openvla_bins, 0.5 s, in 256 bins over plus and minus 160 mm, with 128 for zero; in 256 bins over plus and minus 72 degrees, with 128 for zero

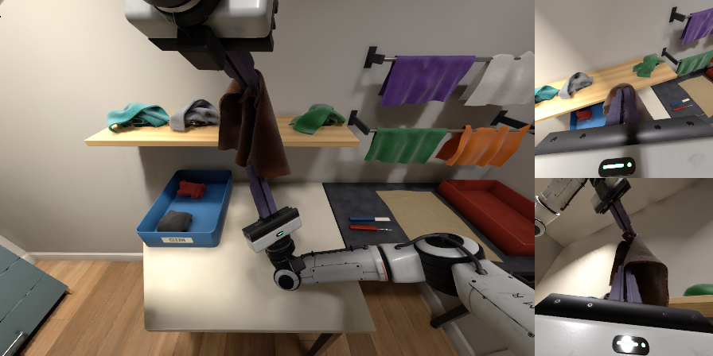R -31 -19 395, -31 -94 -12, 83 -34 44, 3. L -33 -168 306, 18 -8 98, 98 13 -17, 4. Base. Head 0 38. Camera 576, 0 -79 -61

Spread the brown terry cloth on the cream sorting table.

149 128 122 137 147 121 2 125 133 133 126 131 130 5 128 128 128 128 128
